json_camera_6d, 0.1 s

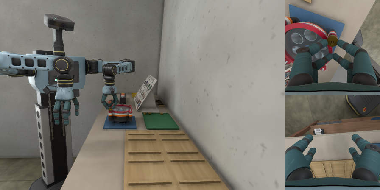R -321 94 673, -4 97 22, -2 -22 98, 87, tips 19 -52 131, 19 52 131, -19 52 131, -19 -52 131. L -202 70 964, -5 97 22, -92 4 -38, 18, tips 18 17 130, 19 -17 131, -19 -6 127, -19 6 127. Base. Camera 422, 5 -97 -23
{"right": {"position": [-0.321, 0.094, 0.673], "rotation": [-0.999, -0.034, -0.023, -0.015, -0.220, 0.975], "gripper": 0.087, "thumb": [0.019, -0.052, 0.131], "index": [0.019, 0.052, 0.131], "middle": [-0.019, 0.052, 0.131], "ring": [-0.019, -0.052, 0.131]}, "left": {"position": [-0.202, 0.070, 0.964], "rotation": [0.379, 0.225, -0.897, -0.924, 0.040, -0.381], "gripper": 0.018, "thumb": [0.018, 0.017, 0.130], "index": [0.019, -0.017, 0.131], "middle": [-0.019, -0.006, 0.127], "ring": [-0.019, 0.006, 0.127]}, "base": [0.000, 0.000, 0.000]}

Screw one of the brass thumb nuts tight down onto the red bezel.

{"right": {"position": [-0.321, 0.094, 0.672], "rotation": [-0.999, -0.034, -0.023, -0.015, -0.220, 0.975], "gripper": 0.088, "thumb": [0.019, -0.052, 0.131], "index": [0.019, 0.052, 0.131], "middle": [-0.019, 0.052, 0.131], "ring": [-0.019, -0.052, 0.132]}, "left": {"position": [-0.188, 0.071, 0.963], "rotation": [-0.303, 0.196, -0.933, -0.951, -0.117, 0.285], "gripper": 0.004, "thumb": [0.018, 0.005, 0.126], "index": [0.019, 0.002, 0.123], "middle": [-0.019, 0.002, 0.123], "ring": [-0.019, 0.000, 0.123]}, "base": [0.000, 0.000, 0.000]}
